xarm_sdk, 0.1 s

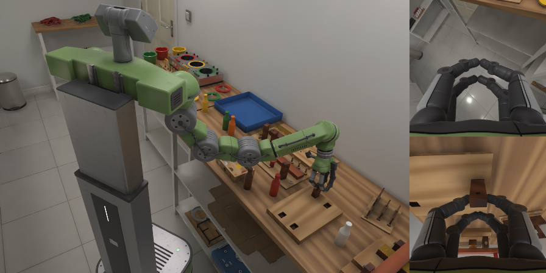R 324 -737 95, -12 -23 -97, 88 -48 0, 22, tips 18 -18 145, 18 20 146, -18 4 144, -18 -4 144. L 460 418 184, 62 35 -70, 12 -93 -35, 0, tips 18 10 142, 18 -4 144, -18 -7 143, -18 7 143. Base. Camera -671 -682 961, 72 37 -59, 48 -88 4
right.set_servo_cartesian([324.1, -736.7, 95.0, 179.7, 15.1, 61.5])
right.set_gripper_position(150)
right.move_thumb(18.4, -17.8, 144.7)
right.move_index(18.4, 20.5, 145.6)
right.move_middle(-18.4, 4.2, 144.3)
right.move_ring(-18.4, -4.3, 144.3)
left.set_servo_cartesian([459.9, 417.8, 183.6, -153.4, -38.0, -9.7])
left.set_gripper_position(0)
left.move_thumb(18.4, 10.3, 142.0)
left.move_index(18.4, -4.4, 143.6)
left.move_middle(-18.4, -6.9, 143.2)
left.move_ring(-18.4, 6.9, 143.1)
base.move(0.0, 0.0, 0.0)

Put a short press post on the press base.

right.set_servo_cartesian([324.2, -736.7, 85.7, 179.4, 15.2, 61.4])
right.set_gripper_position(51)
right.move_thumb(18.4, 23.3, 116.7)
right.move_index(18.4, -36.5, 97.1)
right.move_middle(-18.4, -45.4, 91.8)
right.move_ring(-18.4, 45.4, 91.8)
left.set_servo_cartesian([459.8, 417.8, 183.6, -153.5, -38.0, -9.6])
left.move_thumb(18.4, 7.1, 140.7)
left.move_index(18.4, 1.0, 140.6)
left.move_middle(-18.4, -0.5, 139.6)
left.move_ring(-18.4, 0.5, 139.4)
base.move(0.1, 0.0, 0.0)
